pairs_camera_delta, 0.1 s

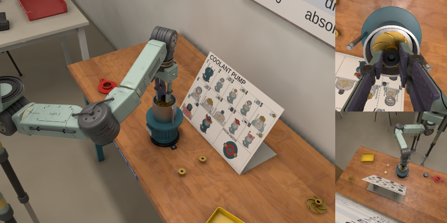R -11 -59 1293, 0 73 68, -73 -47 50, 24. Base. Camera 1809, 0 -73 -68

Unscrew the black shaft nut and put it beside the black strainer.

position x=+0 y=+0 z=+0 rotation rx=+0.0 ry=+2.2 rz=+2.0 grip=+15 | base forward=+0 left=+0 turn_left=+0.0
